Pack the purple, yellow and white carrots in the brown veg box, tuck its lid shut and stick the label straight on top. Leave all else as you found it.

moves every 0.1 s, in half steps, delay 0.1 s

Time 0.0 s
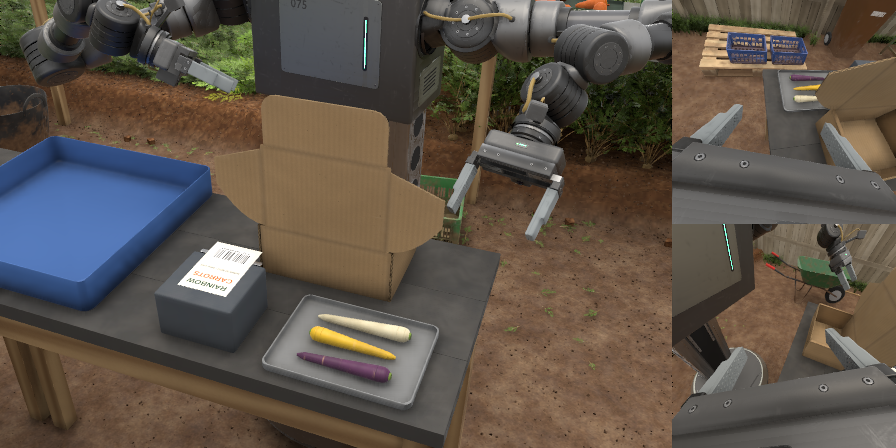C533 R455609533589544491508465407110e359613581 L553627453452561436421502561110e645578517

hold
R500496500 L500494500
R500482500e500482500 L500482500e500482500
R500466500e500466500 L500466500e500464500
R500450500e500452500 L500450500e500454500
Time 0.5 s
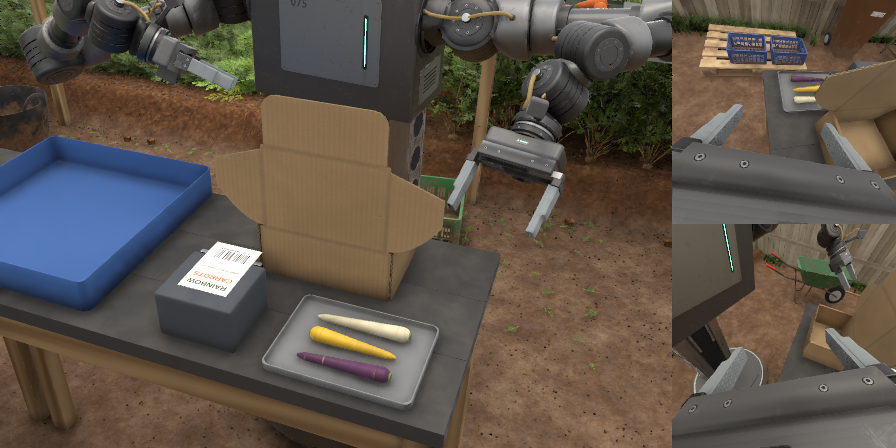C533 R455606533589544491508465407110e359610581 L553624453452561436421502561110e645575517

R500446503e500448497 L498444501e499454498
R500446500e499450498 L498446501e499456498
R500456500e500458500 L500458500e500460500
R500460500e500460500 L500462500e500460500
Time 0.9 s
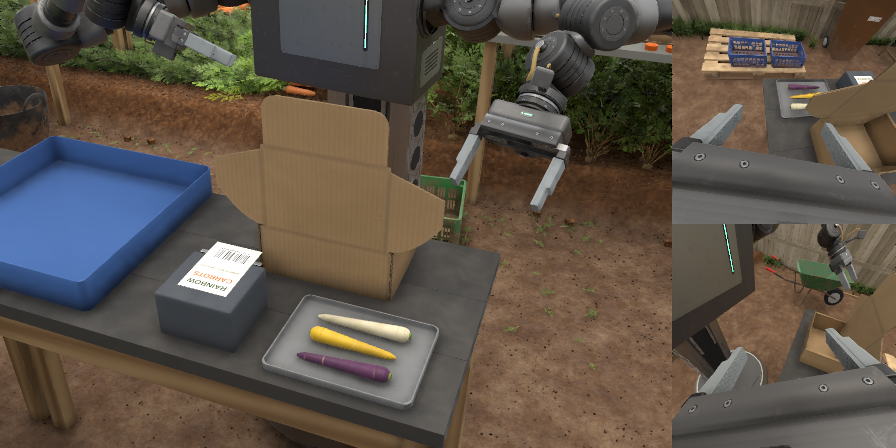C533 R455596533589544491508465407110e359600580 L553614453452561436421502561110e645566517

R500460500e500460500 L500460500e500460500
R500460500e500460500 L500460500e500460500
R500466500e500464503 L500466500e500462500
R500478500e501474504 L500478500e500466500
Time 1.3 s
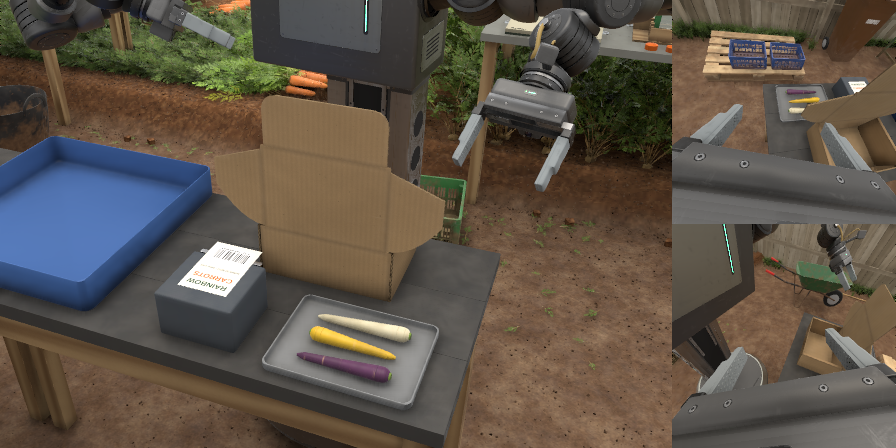C533 R455588533589544491508465407110e359592581 L553606453452561436421502561110e645558517

hold
hold
hold
hold
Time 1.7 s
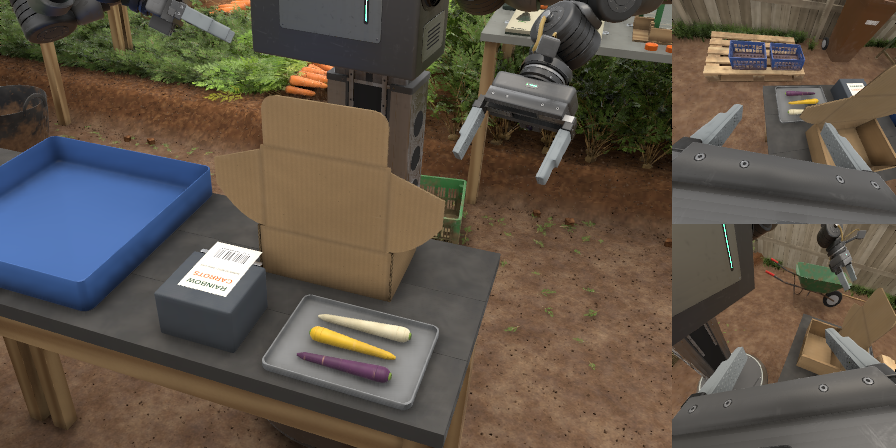C533 R455587533589544491508465407110e359591581 L553605453452561436421502561110e645556517

hold
R500504494506510500460 L498502494500506497460
R501510486514522501460 L496508483500514494460
R502518472525538502460 L491514468501524489460
R503522463531548503460 L492518460503530485460
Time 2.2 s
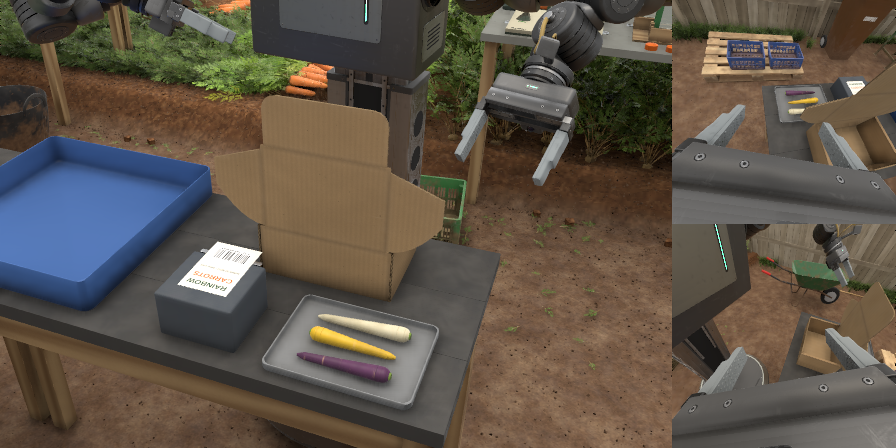C533 R455589532588545486500471404099e359591581 L552606451450562439425504566089e644559515

R501526457535556504460 L490520454504534483460
R498528454535558504462 L491520455504536483464
R493528445535558504500 L491520455503536485500
R490526435537556503500 L491522455503534485500
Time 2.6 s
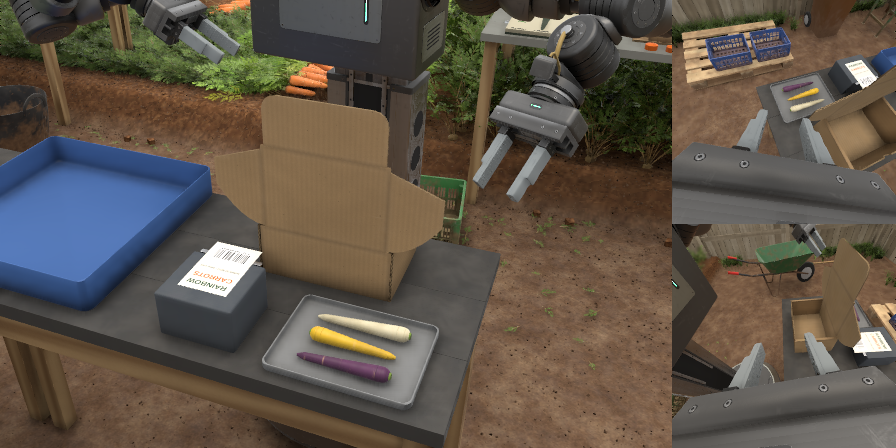C533 R455594523578553466464493407042e360589577 L550610442445569453443510582032e638576505

R489526431537556503500e517450449 L490522454503534482500
R496528433537558503500e519428448 L487522456503536482500e438530432
R505528441535558504500e523408444 L476528460503536482500e437506435
R513528450535558504500e537404435 L463536463501534483500e433498436
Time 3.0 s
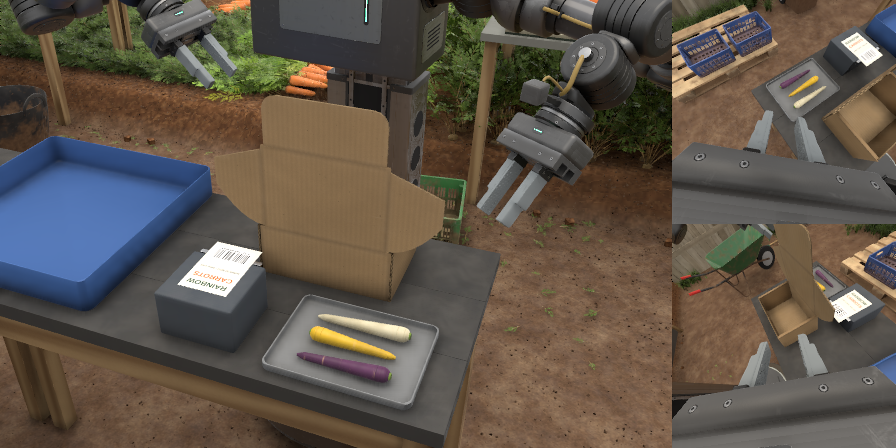C533 R453600510561565454431513428040e364577567 L548615433443576469466513593032e626584492

R520528465535558504500e548394430 L444548468504534483500e425492433
R528528477538558505500e563380431 L430558467504536483500e416484435
R530528495537558503500e572374437 L423562468503536482500e412480436
R532528513537558503500e583378443 L423564471501536483500e404476439
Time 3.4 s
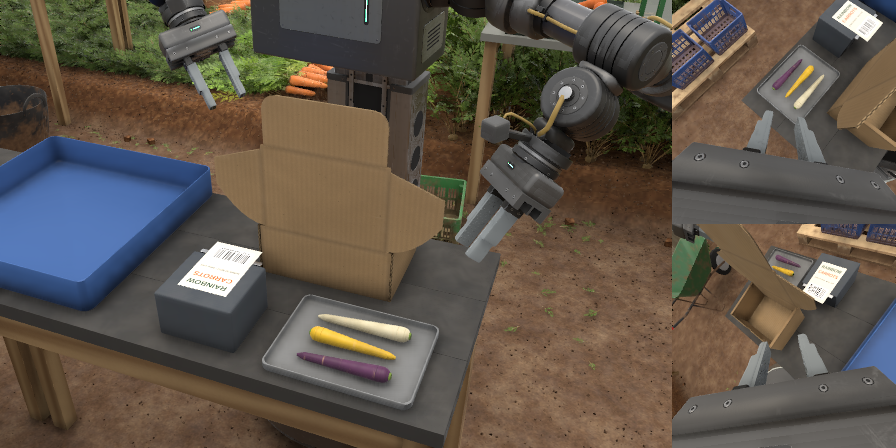C533 R458605503540578452410525465040e375555553 L536625427446583485491512599032e610581479

R526528531535558504500e588390452 L424564472501534483500e397470443
R520526543538556505500e591396462 L426562471501534483500e387464446
R516526550537556503500e585420470 L425564469501534483500e372462451
R510524546534554503500e574438476 L429560471503534485500e360464458
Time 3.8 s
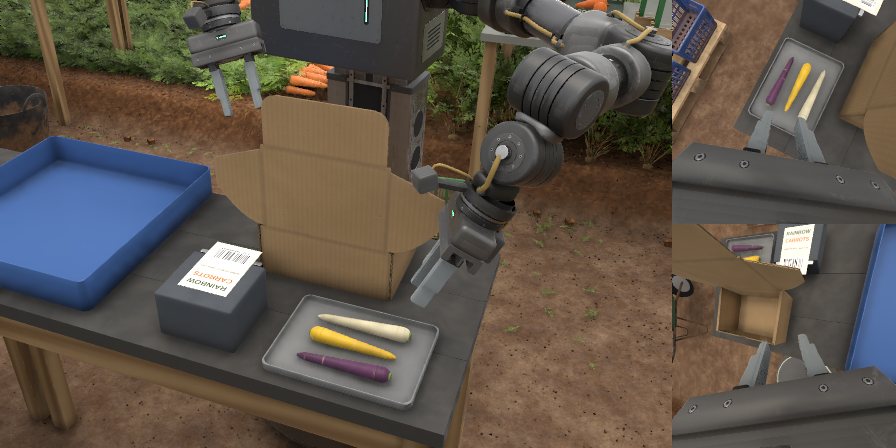C533 R463611509521590461404525508040e392535545 L521637421454589498517510598032e587575468

R506520535527542504500e557454486 L440550475501528486500e370472473
R501512520518528503500e536468493 L458534481501520489500e396480486
R502506512510514499500e514488498 L478520490
hold
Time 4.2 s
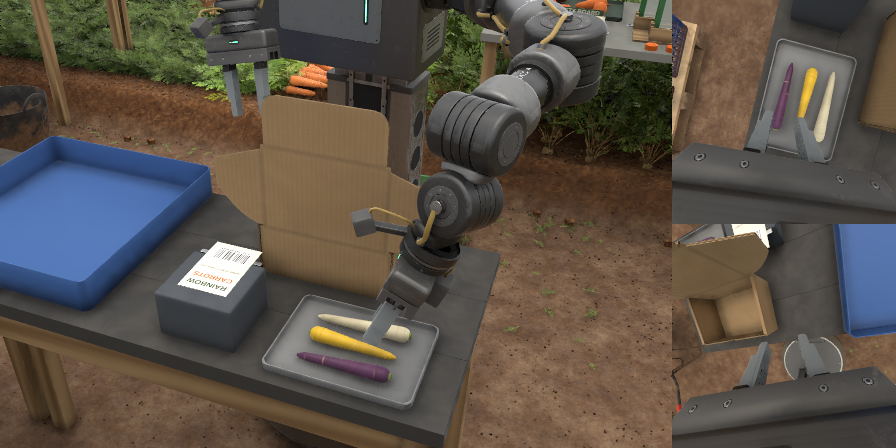C533 R464614515510596472409520536040e400529543 L510646416462592507535507594032e566571464

hold
hold
hold
L496514501
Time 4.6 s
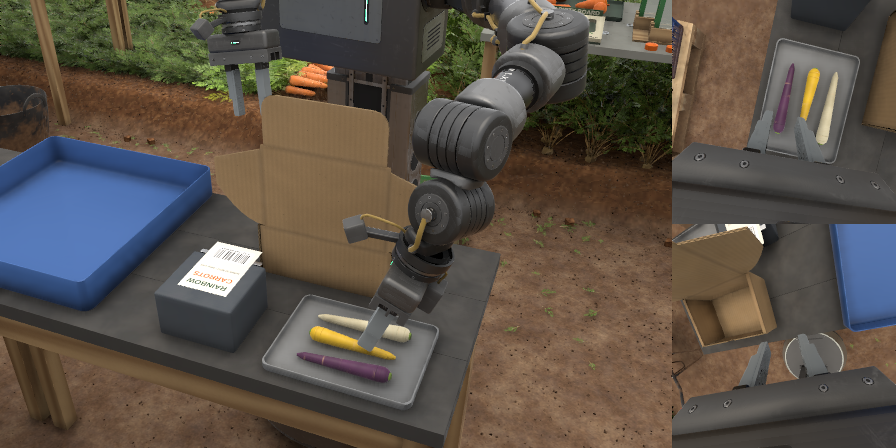C533 R464614515510596473409520537040e400529543 L510647416463592507535507594032e566571464

L490530503500502500500e491510502
L483546504e483514499
L480552504e480524501
L481550503
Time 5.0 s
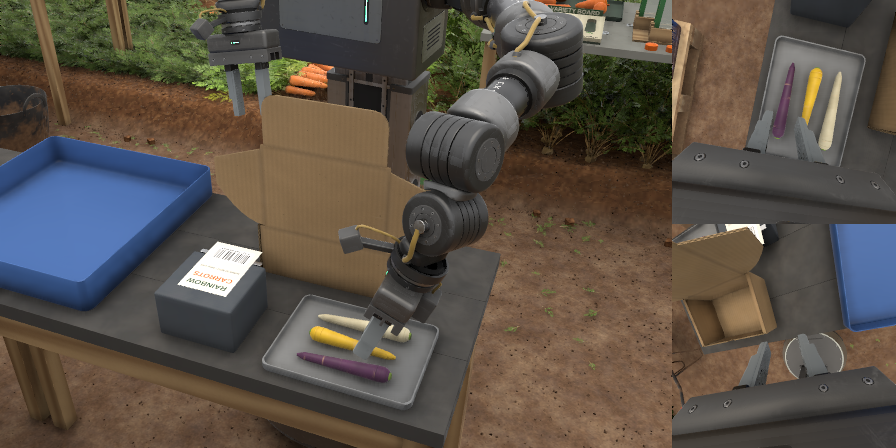C533 R464614515511596473409520537040e400529543 L508653417463592508536507593032e563574464

L483542504
R500500500 L487530503
L491522502
L496510501
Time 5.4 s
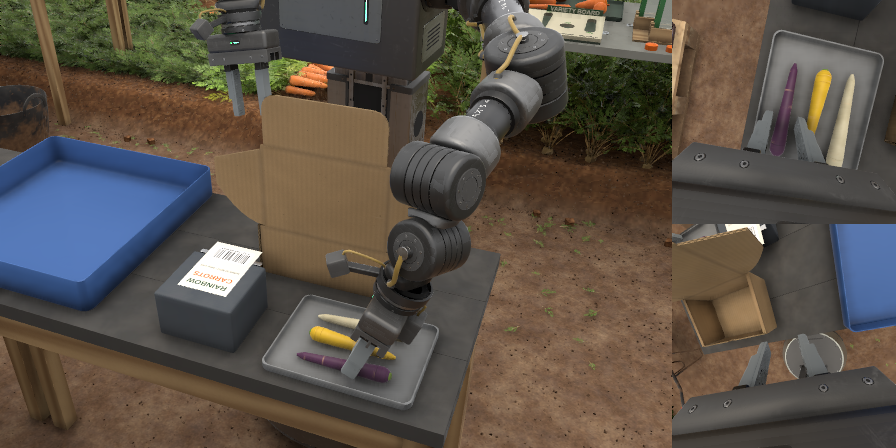C533 R464614515511596473409520537040e400529543 L505661417463592508535507593032e560578465

hold
hold
hold
L500500500500500500482
hold
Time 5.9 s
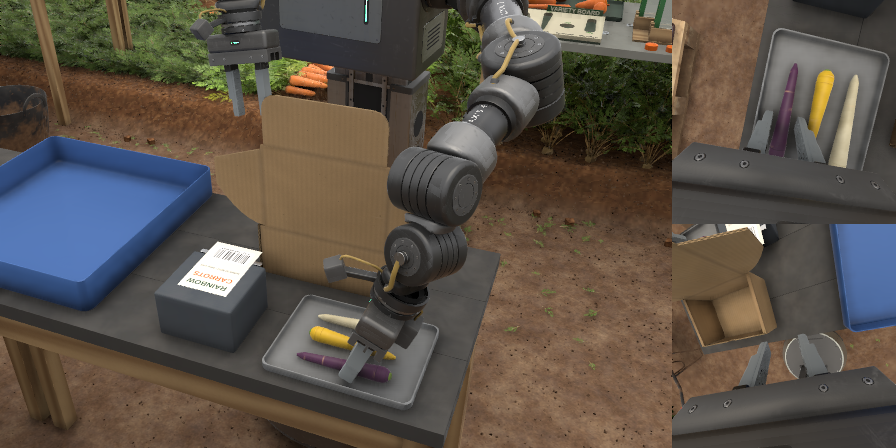C533 R464614515511596473409520537040e400529543 L504662417463592508535507593032e560579465

hold
hold
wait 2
L500492500
L502478499
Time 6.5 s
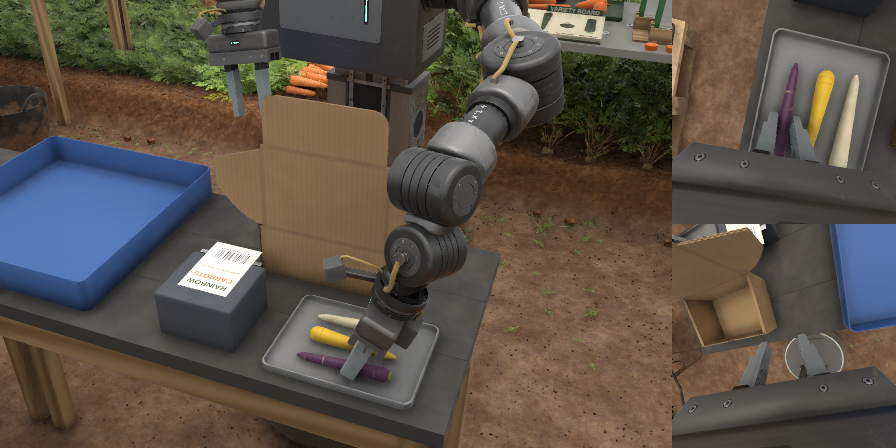C533 R464614515511596473409520537040e400529543 L504662417463592508535507593018e560578465

L507456499
L516430497
L521420498
L523430496
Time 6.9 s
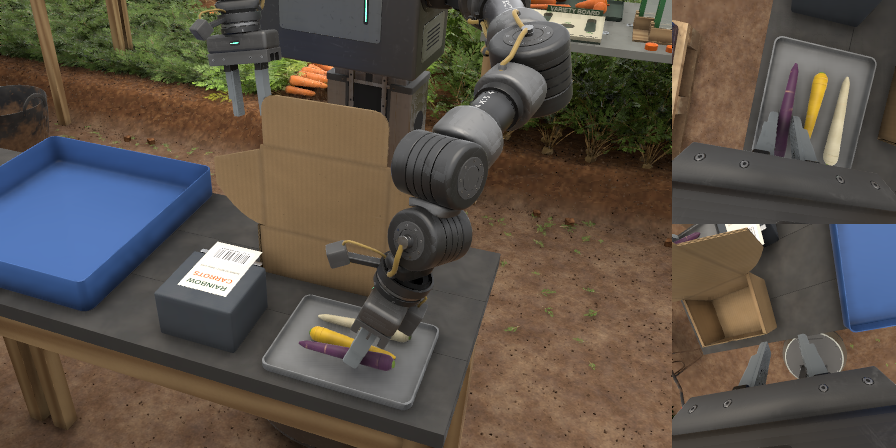C533 R464614515511596473409520537040e400529543 L506652417463592507535507593018e564571464

L517454499
L507478499
hold
hold
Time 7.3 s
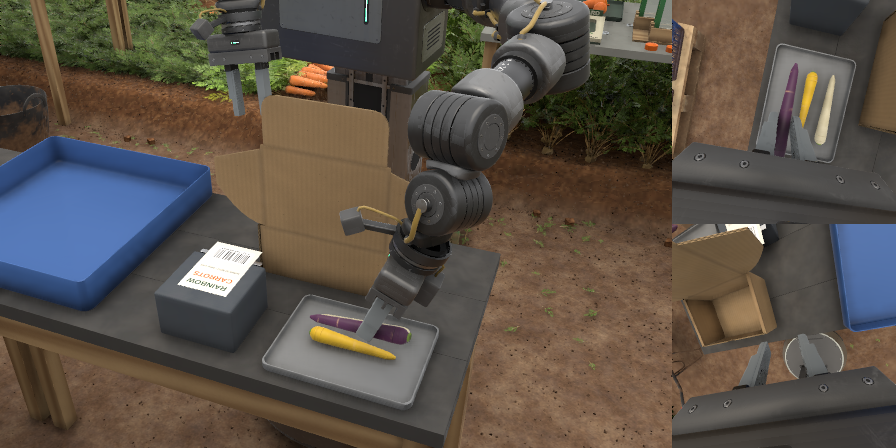C533 R464614515511596473409520537040e400529543 L509644416463592508535507593018e566567464

hold
L521496509
L545494517497500500500
L577490529
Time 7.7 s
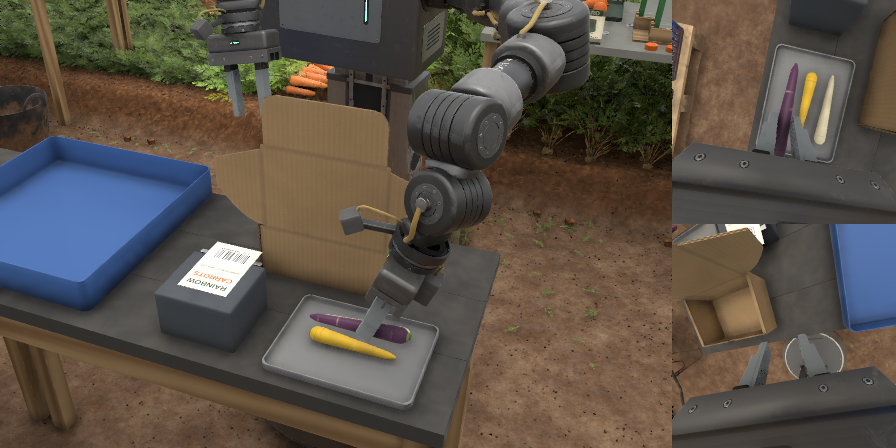C533 R464615515511596473409520537040e400529543 L511644417463593507535507593018e571567465

L599488540498502501500
L610486543498500501500
L610486546498500501500
L600486554497500503500
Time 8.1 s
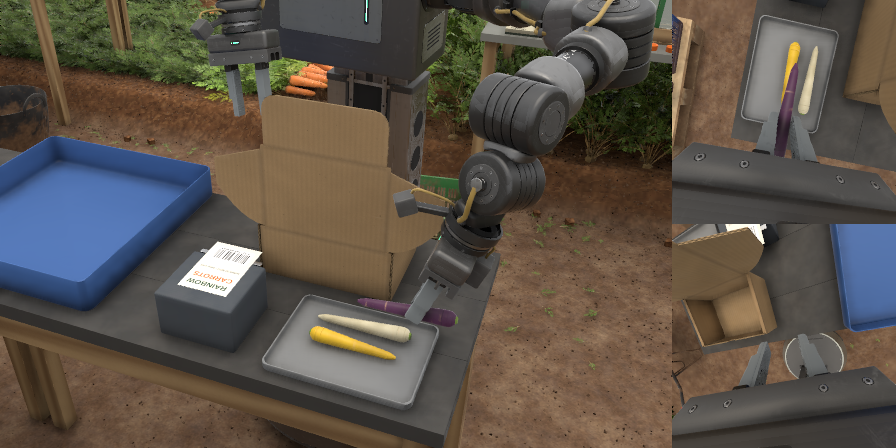C533 R464614515511596473409520537040e400529543 L530641425462592505535509593018e596567471

L590486566497502503500
L572486583494500502500
L556484597494500502500
L541484607493500504500
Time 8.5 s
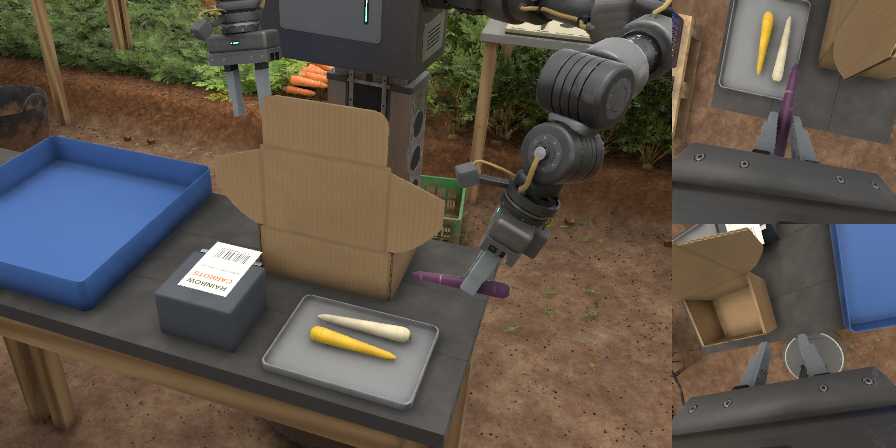C533 R464614515511596473409520537040e400529543 L547639438461592502535513593018e618567484

L526482609491500505500
L500484605487500506500
L471486595485502507500
L434490577488502505500
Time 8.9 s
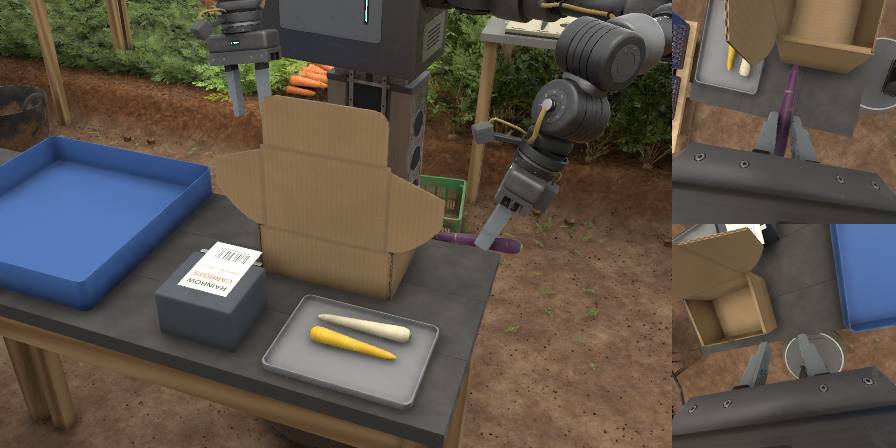C533 R464614515511596473409520537040e400529543 L551636459458591494534522591018e632569496

L408494559493500504500
L391498548494500502500e436492436
L387500543493500504500e418490428
L387498540493500504500e404492424
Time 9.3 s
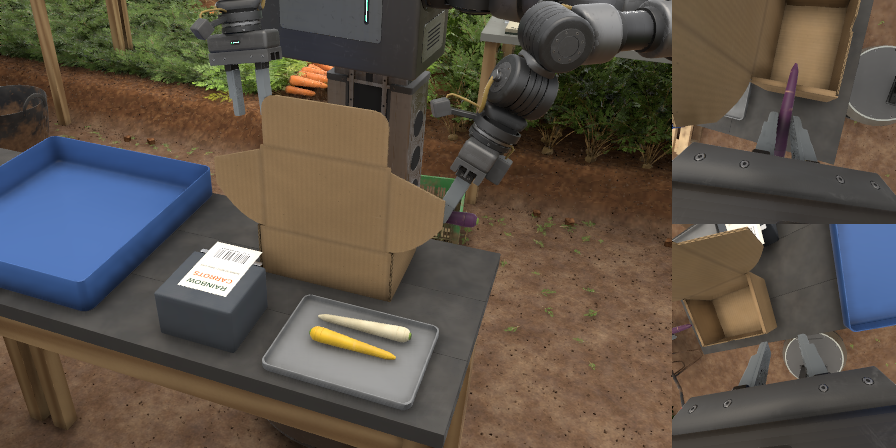C533 R464615515510596473409520537040e400529543 L533635471456589489534528590018e621567486

L389500542494500502500e391494424
L392504539494500502500e380496429
L399512533494500502500e377500439
L425534514e411520460
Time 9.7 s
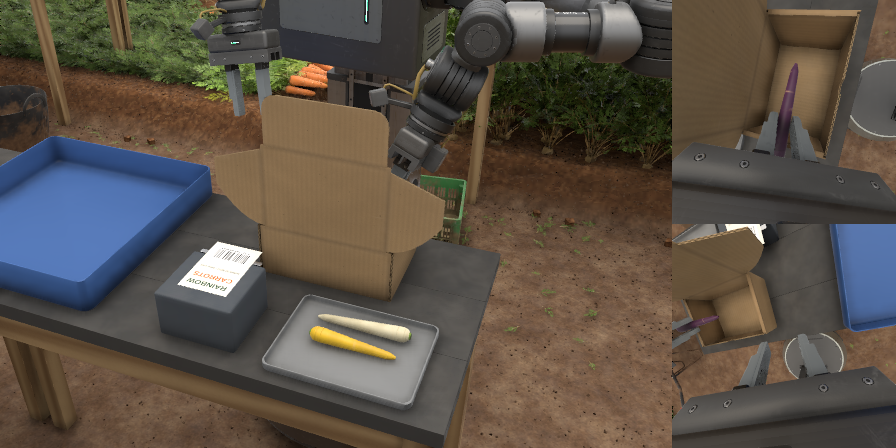C533 R464614515510596473409520537040e400529543 L511635478454588485533533588018e598567472

L452558496
L476576481
L488584473
L492580472498500501500
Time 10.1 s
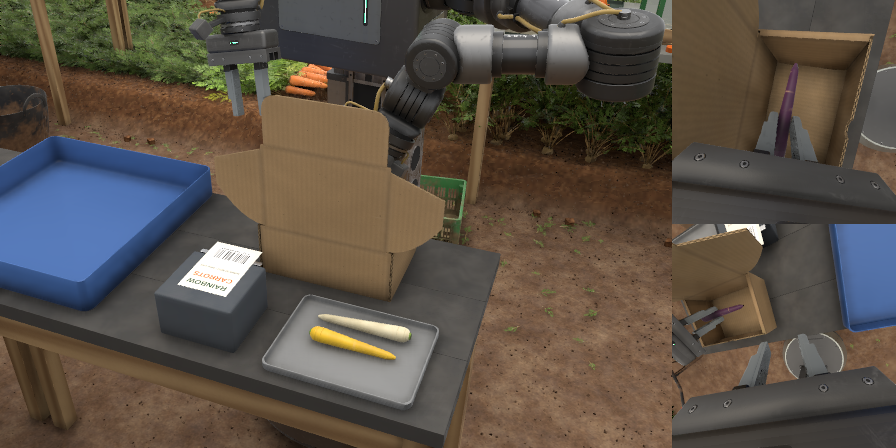C533 R464614515511596473409520537040e400529544 L502647478454588484533533588018e591577469

L492568475
L495550481
L498532488
L500516494
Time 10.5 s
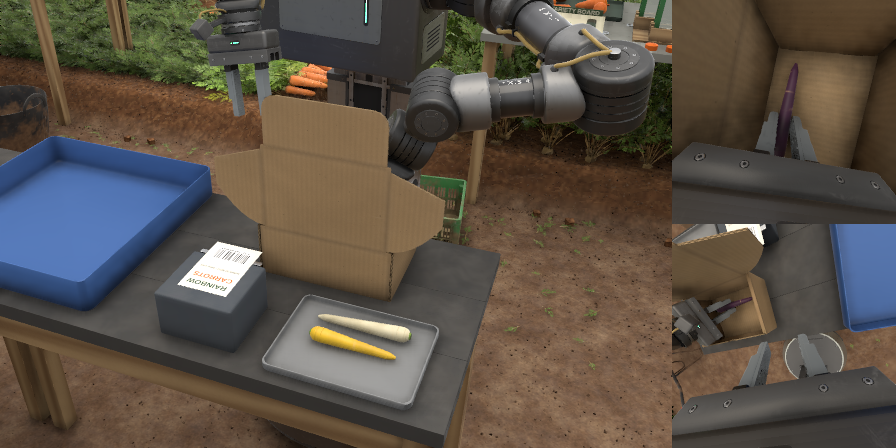C533 R464614515511596473409520537040e400529544 L500659473454587484533534588018e591585471

hold
hold
hold
hold
L500498500500500500510
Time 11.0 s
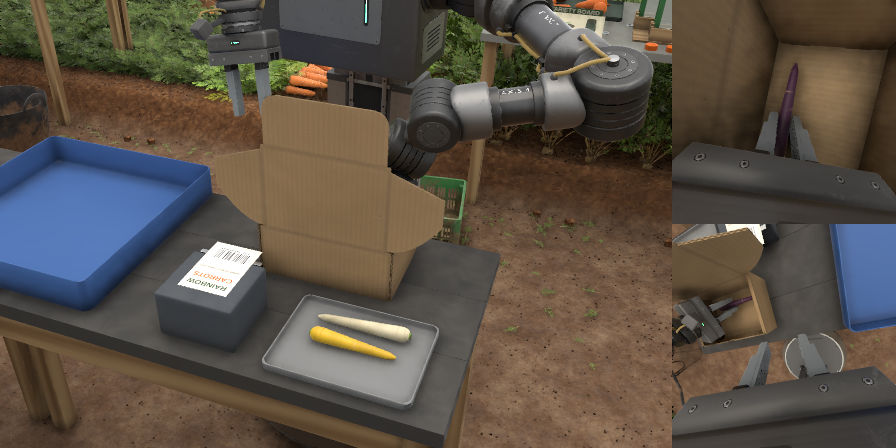C533 R464614515511596473409520537040e400529544 L500661473454587483533534588018e591586471

L500498500500500500509
hold
L500500500
L500498500
L501488504
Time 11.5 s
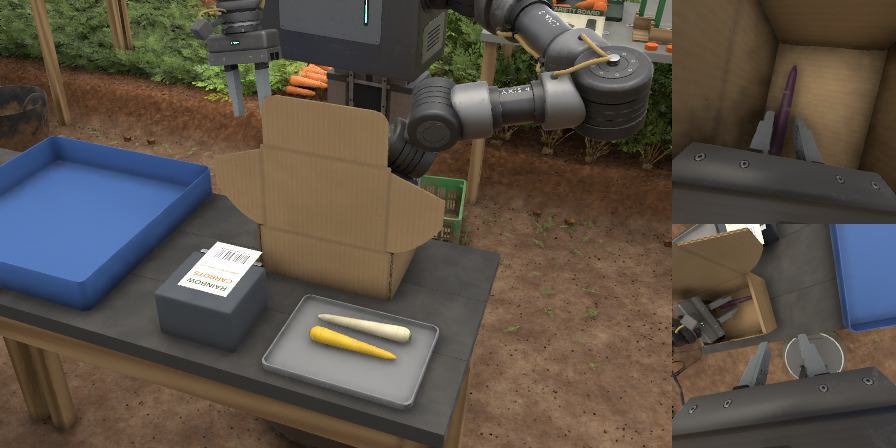C533 R464614515511596473409520537040e400529544 L500661473454587483533534588027e591586471

L503472510
L508446519e503458495
L511424525e502440493
L513406531e499426493
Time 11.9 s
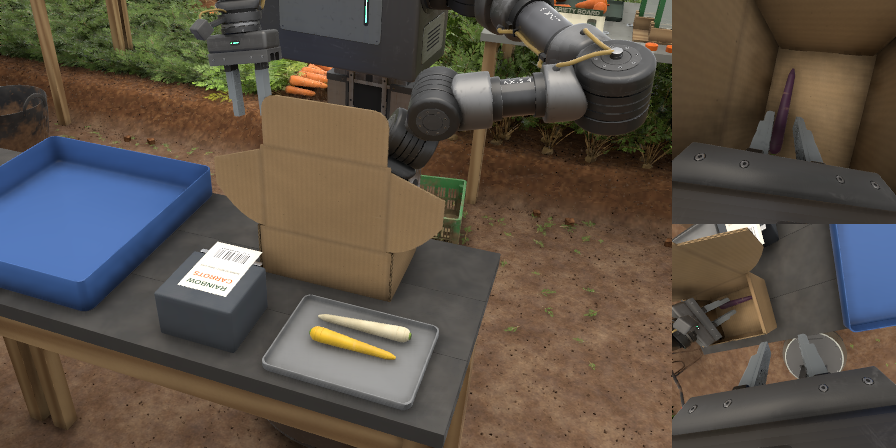C533 R464614515511596473409520537040e400529543 L501653475454587483533535588027e592578470

L519406531
L538422517502500499500
L564448498506500498500
L588474478
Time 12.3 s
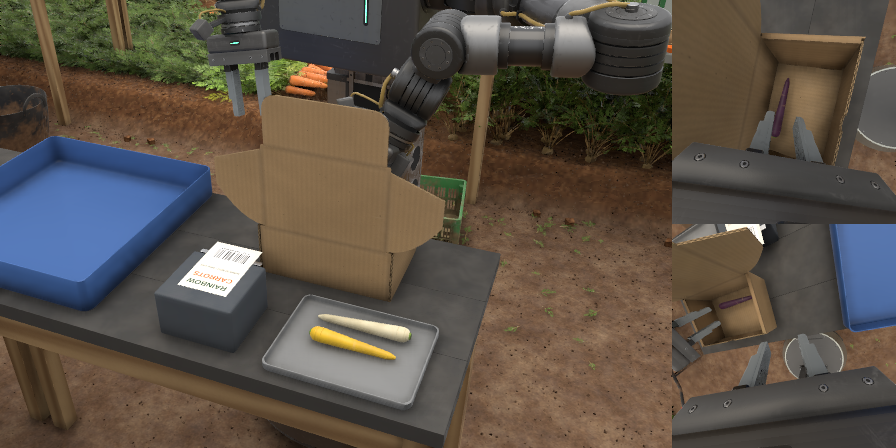C533 R464614515511596473409521537040e400529544 L507637479454587483533534588027e598567472

L602490466506502498500
L608500461507502496500
L608500461507500496500
L607500459507500496500e588498573
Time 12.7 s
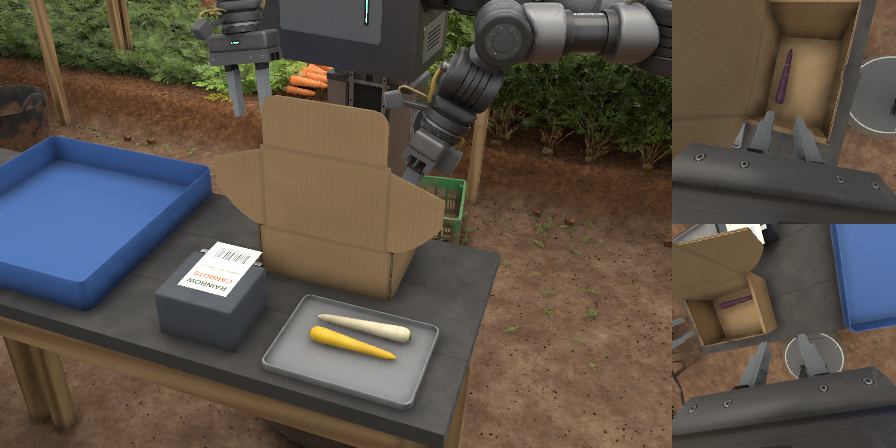C533 R465614515511596473409520537040e400529544 L527635473455589488534529589027e620568486

L602500456507500496500
L587504442510500497500
L564510427512500495500
L529514410513500494500
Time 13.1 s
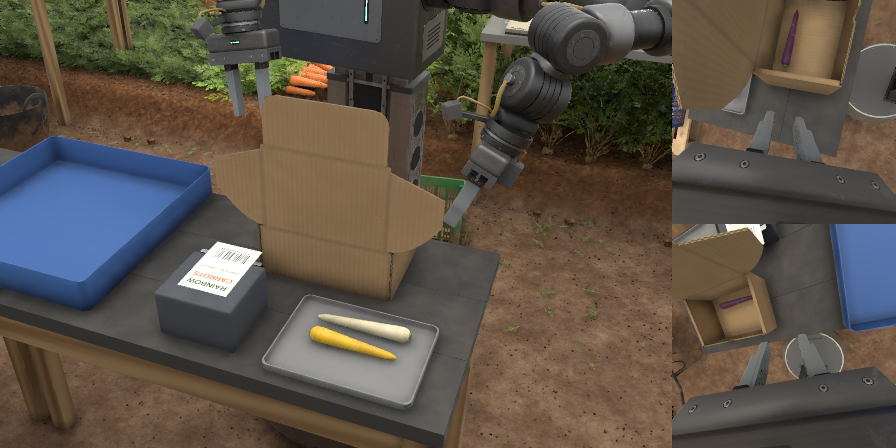C533 R465614515511596473409520537040e400529543 L546635463457590494535523591027e630568494

L497516400515500493500
L473518394513500494500
L458518397509500495500e404494427
L444518409506498495500e401490429
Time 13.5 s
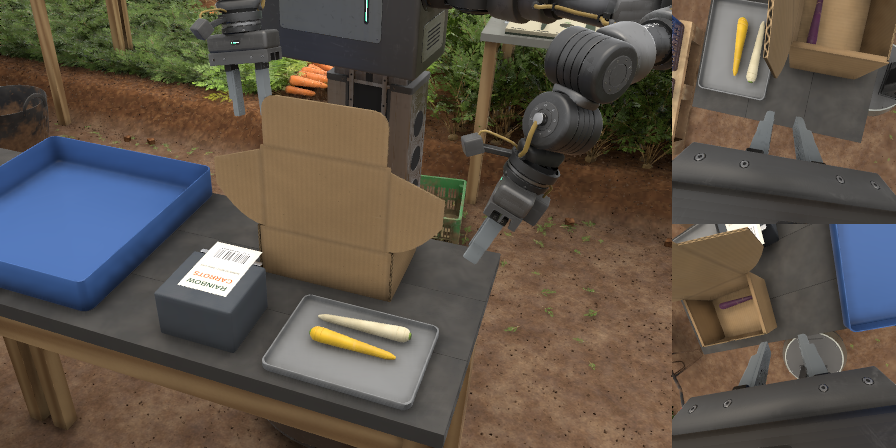C533 R464614515510596473409520537040e400529543 L545638443460592503536513593027e615568482

L430518426505498496500
L409520451503500497500
L394522474503500497500
L386524486
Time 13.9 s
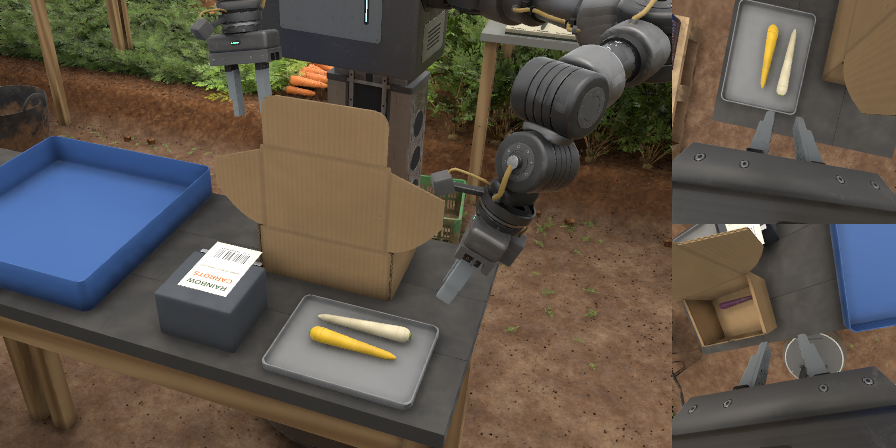C533 R464614515510596473409520537040e400529543 L531642431462592506536509593027e595568471

L390522491502500499500
L410518492
L432512494
L463508497
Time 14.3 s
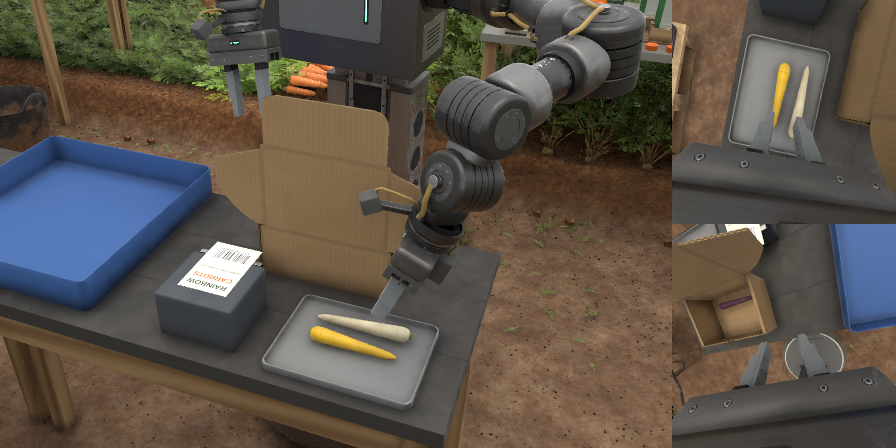C533 R464614515511596473409520537040e400529543 L511646429463592507536507593027e579570466

hold
hold
L501500502500500500500
hold
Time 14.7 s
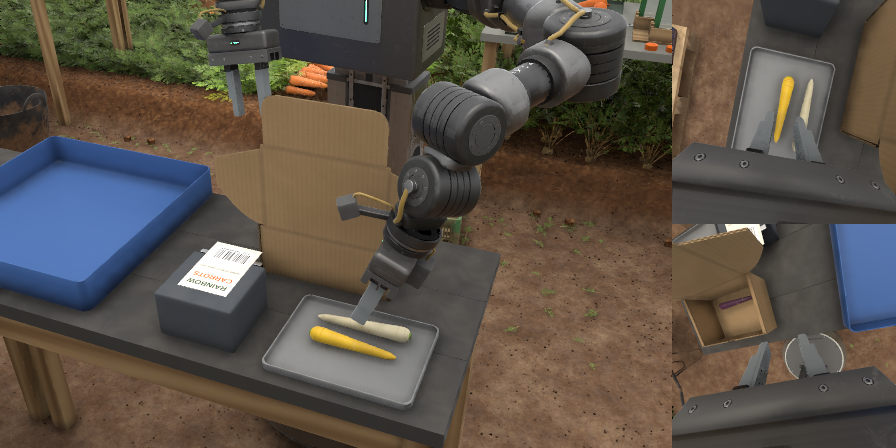C533 R464614515511596473409520537040e400529543 L508647428462592507536507593027e578571466

L497508500502500499505
L493520501
L488536502500500500500
L484550503
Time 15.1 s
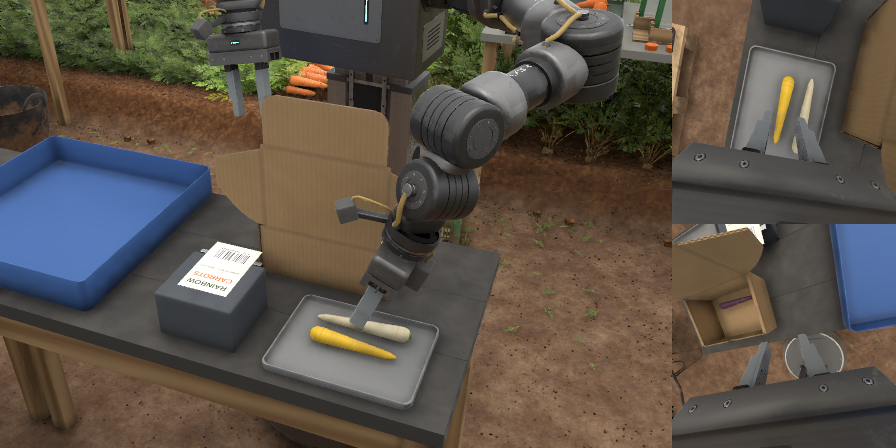C533 R464614515511596473409520537040e400529543 L507649428463593508536506593032e576572465

L481552503
L481544503
L486534502
L490526503
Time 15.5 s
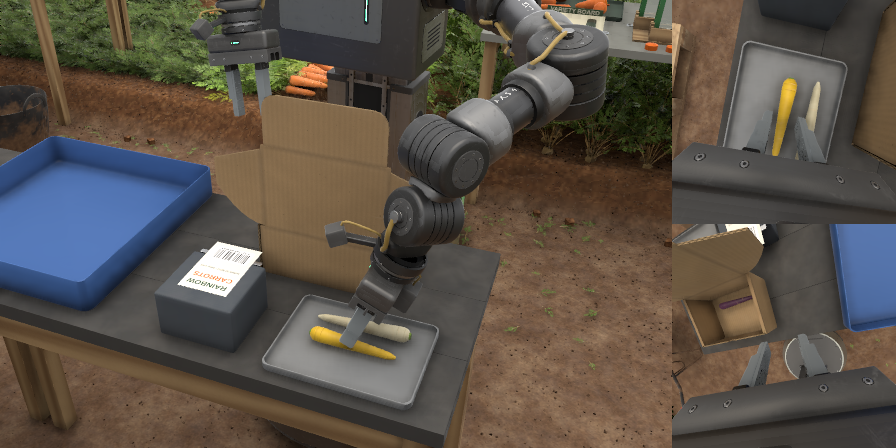C533 R464614515511596473409520537040e400529543 L504659429463592508536507593032e572578465

L494516502
L497506500
hold
L500500500
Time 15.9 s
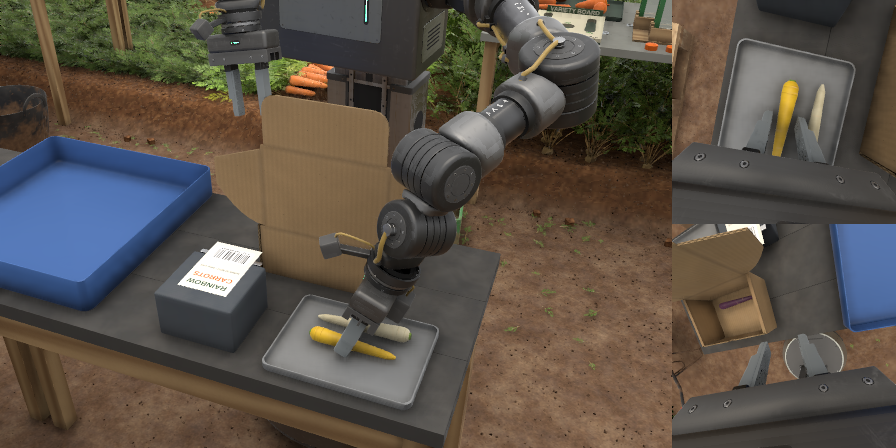C533 R464614515511596473409520537040e400529543 L503662429463592507536507593032e571579465

hold
L500500500500500500481
hold
hold
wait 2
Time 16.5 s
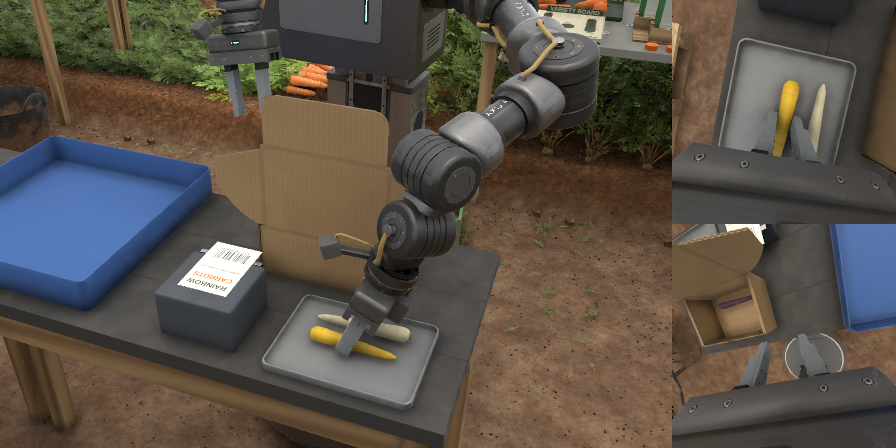C533 R464614515511596473409520537040e400529543 L503662429463592507536507593018e571579465

hold
L498498501
L501486502
L503468500
L512440498
L519422497
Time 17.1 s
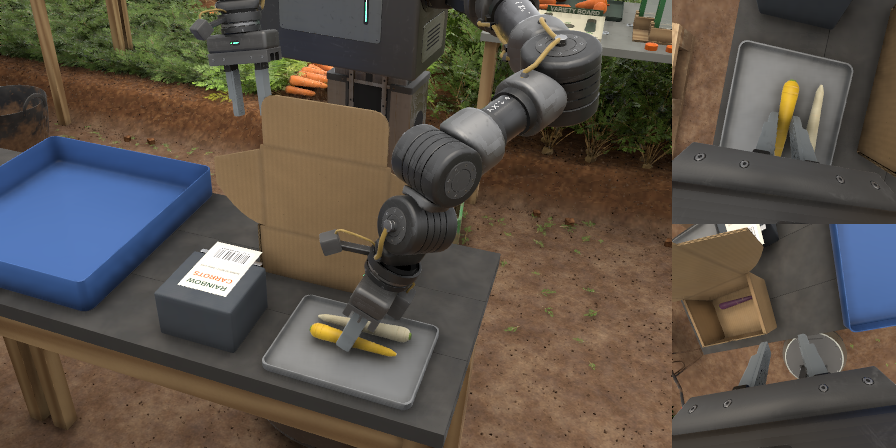C533 R464614515511596473409520537040e400529543 L503658429463592507536507593018e573576465

L523424496
L521442498
L512468498
hold
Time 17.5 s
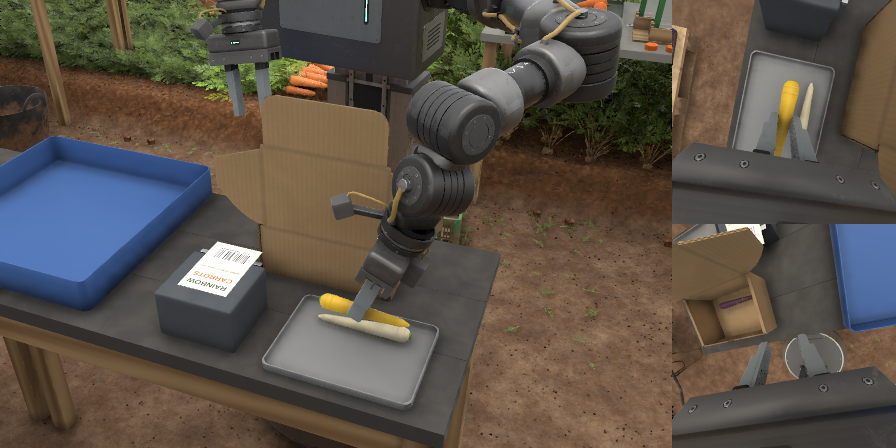C533 R464614515511596473409520537040e400529543 L507645428463592507536507593018e577569466

hold
L500500500
hold
L513498502
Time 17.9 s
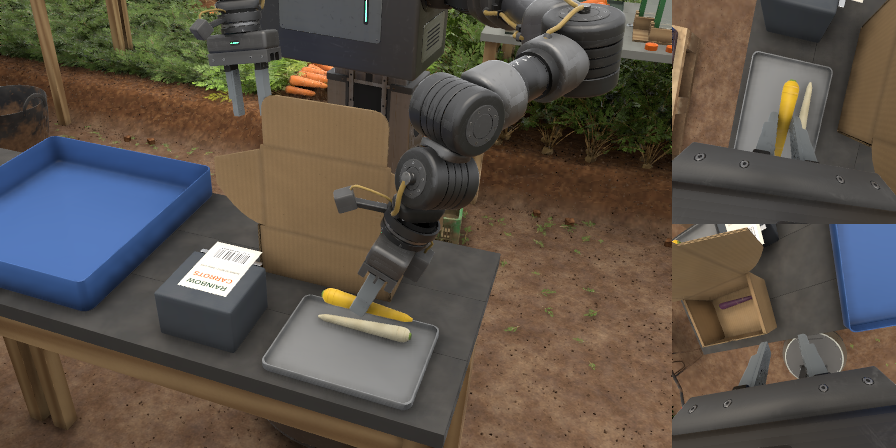C533 R464614515511596473409520537040e400529543 L507644428463592508536507593018e577569466

L532496504
L562492505
L590488508
L607486512498500501500
